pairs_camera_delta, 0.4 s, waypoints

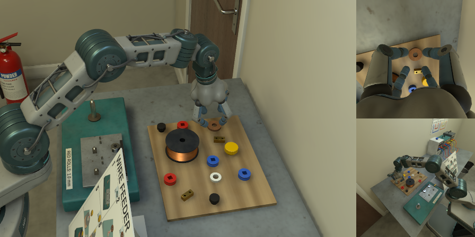R 107 -11 1343, 17 65 74, 71 45 -55, 54, tips 0 -37 158, 36 0 158, 0 36 158, -36 0 158. Base. Camera 959, 2 -74 -67

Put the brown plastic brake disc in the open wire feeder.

position x=+6 y=+14 z=+17 rotation rx=-4.8 ry=-5.6 rz=+6.1 grip=-2 thumb thumb_x=+0 thumb_y=+3 thumb_z=+0 index index_x=-4 index_y=+0 index_z=+0 middle middle_x=+0 middle_y=-4 middle_z=+0 ring ring_x=+4 ring_y=+0 ring_z=+0 | base forward=+0 left=+0 turn_left=+0.0
